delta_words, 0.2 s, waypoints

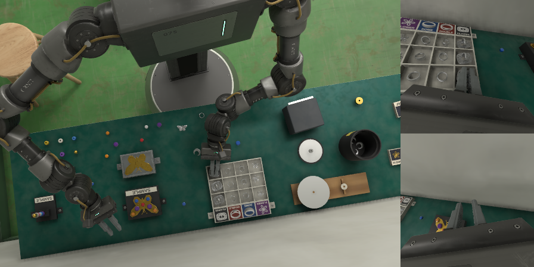R -299 1209 -205, 40 59 -70, -87 0 -50, 22. L 54 1327 -10, -4 58 -82, -100 0 5, 5. Base. Camera 1354, 0 99 11, 100 0 0

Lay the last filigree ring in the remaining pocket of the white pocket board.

R right 0 L right 1 open 17 B500500500
